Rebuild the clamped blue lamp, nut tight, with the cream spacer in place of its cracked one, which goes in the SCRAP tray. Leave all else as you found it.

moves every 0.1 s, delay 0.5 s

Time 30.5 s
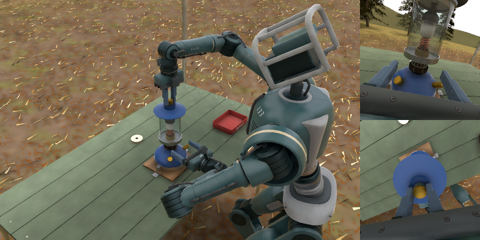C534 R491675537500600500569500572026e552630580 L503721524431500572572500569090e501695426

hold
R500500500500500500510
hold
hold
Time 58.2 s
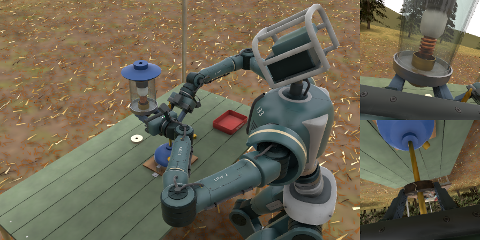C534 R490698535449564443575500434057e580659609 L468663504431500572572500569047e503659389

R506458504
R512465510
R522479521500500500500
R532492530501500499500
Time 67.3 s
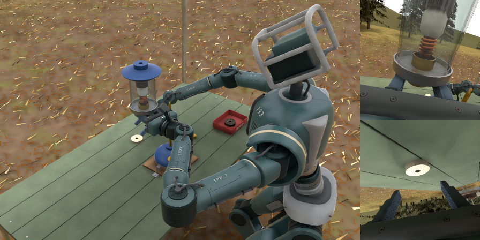C534 R451740578430564469540500409084e559674594 L468663504431500572572500569047e503659389

R498509499
hold
R500501500
hold
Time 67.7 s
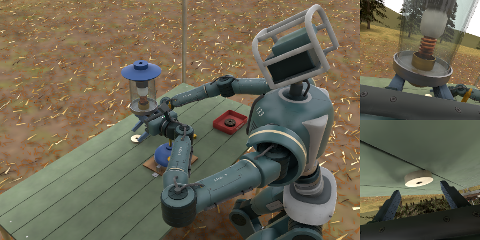C534 R448748577430564469540500409084e555682587 L468663504431500572572500569047e503659389

R500500500500500500460
R500500500500500500460
R500499500500500500460
R500499500500500500460
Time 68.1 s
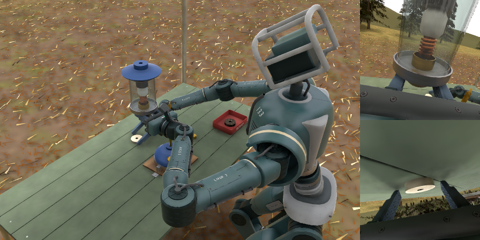C534 R447751577430564469540500409084e553685583 L468663505431500572572500569047e503659389

R500499500500500500460
R500500500500500500460
R500500500500500501490
R501500500500500501490
R501500500500500500490
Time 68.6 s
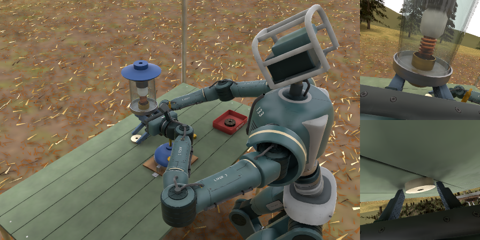C534 R447751577430565469540500409063e553685583 L468663505431500572572500569047e503659389

hold
hold
hold
hold
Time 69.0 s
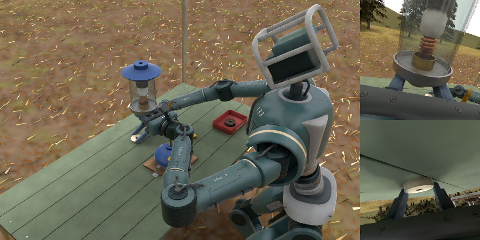C534 R447751577430564469540500409052e553685583 L468663504431500572572500569047e503659389

R500492500
R501484500
R501473500
R503467499e506472518
R506462498500498500500e508467519
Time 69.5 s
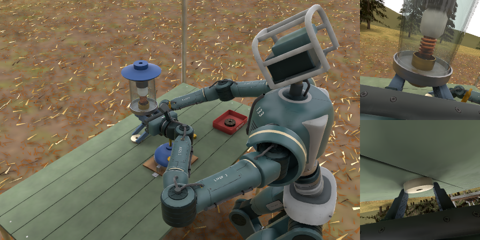C534 R447751577430564469540500409052e553685583 L468663504431500572572500569047e503659389

R511460496500497500500
R517458493500495500500
R521454491500494500500
R525452490500493500500
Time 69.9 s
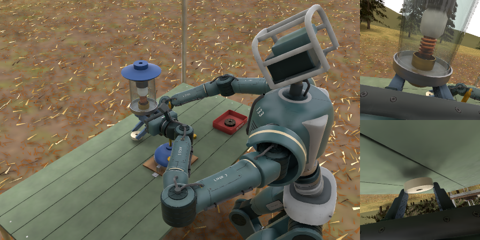C534 R447744577430564469540500408052e555681587 L468663505431500572572500569047e503659389

R526453489500492500500
R526453489499492500500
R526453490499492500500
R526452490500492500500
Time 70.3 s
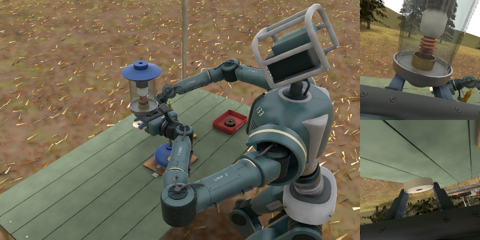C534 R452727575431564466545500411052e559667595 L468663505431500572572500569047e503659389

R526452489500492500500
R525452489500492500500e521478506
R526453489500492500500e519478504
R527455487500492500500e520482504
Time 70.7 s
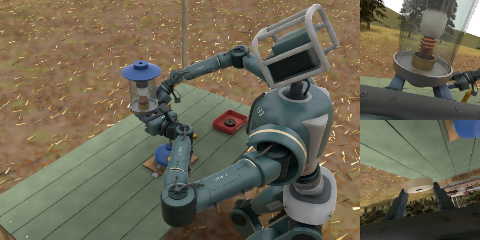C534 R463708571435564459553500415052e569653603 L468663505431500572572500569047e503659389

R530457483500492500500
R533464477500492500500
R535472472500493500500
R534482467500494499500
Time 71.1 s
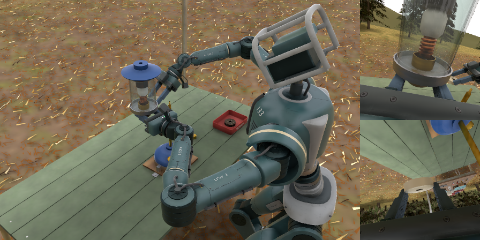C534 R473688567440564452562500422052e578644607 L468663505431500572572500569047e503659389

R533490466500495499500
R525496472500496500500
R517499481500497500500e507495500
R508500491
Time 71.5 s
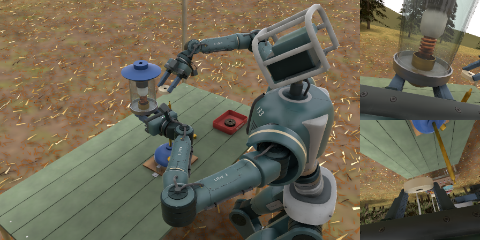C534 R486672559445564446570500429052e587637609 L468663505431500572572500569047e503659389

hold
hold
hold
R496499495
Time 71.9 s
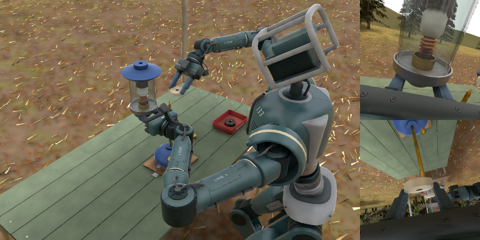C534 R497668547449564443574500433052e594635610 L468663504431500572572500569047e503659389

R490499489
R485500484
R483500483
R484500483
R486501486
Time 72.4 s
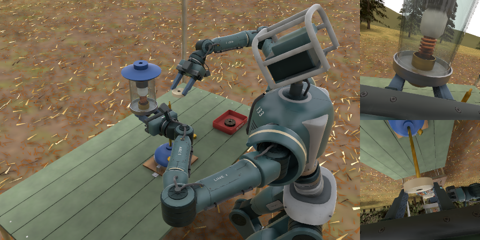C534 R499668545450565442575500434052e594634610 L468663505431500572572500569047e503659389

R492503491
R497505496
R500506499
R500508500
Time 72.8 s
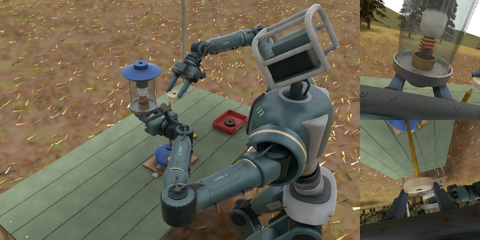C534 R493668540450565442575500434052e587632607 L468663504431500572572500569047e503659390

R500510501
R501512501
R501512500
R501513500
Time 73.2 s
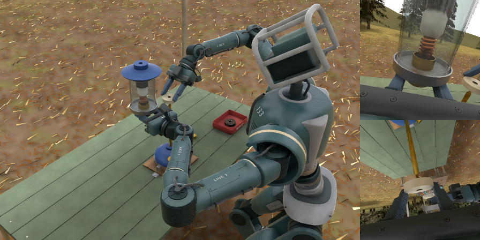C534 R489669535450565442575500434052e582631605 L468663505431500572572500569047e503659390

R500518500
R500523500e498505501
R500530500
R501536500
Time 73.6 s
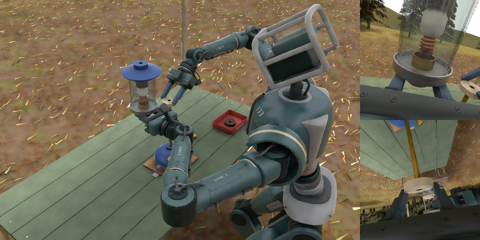C534 R489673535450564442575500434052e582632605 L468663504431500572572500569047e503659389

R501540501
R501540501
R500540501500501500500
R500540500
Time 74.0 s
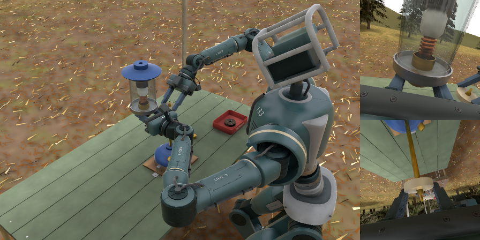C534 R489681535450564442575500434052e581635606 L468663504431500572572500569047e503659389

R500540500
R501539501
R501537501
R501534500
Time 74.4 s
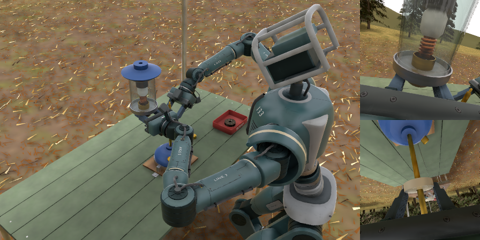C534 R490697535450564442575500434052e578641606 L468663504431500572572500569047e503659389

R500526500
R500518500e494508497
R500511500
R500507500
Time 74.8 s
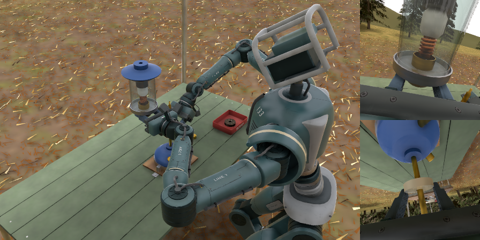C534 R490713535450564442575500434052e575648606 L468663505431500572572500569047e503659389

R500504501
hold
hold
hold
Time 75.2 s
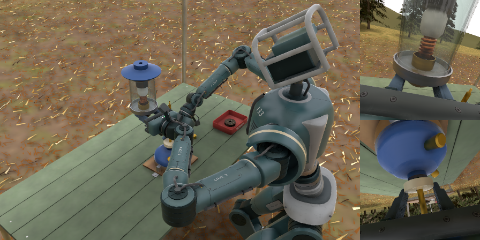C534 R490725535450564442575500434052e572655605 L468663505431500572572500569047e503659390

R501502501500500500521
hold
R500501500
R500499499501500500500
